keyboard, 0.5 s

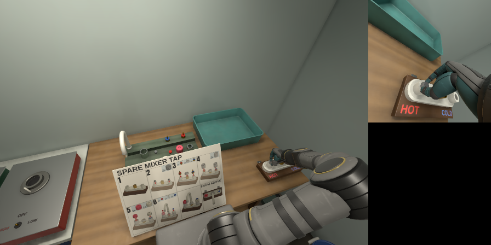R 438 668 432, -1 100 0, 13 0 99, 5, tips 14 27 104, 13 51 105, 6 38 52. Base. Camera 759, 0 68 73, 100 0 0

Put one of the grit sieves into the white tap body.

> z5 thumb -1 -12 2 index -1 12 2
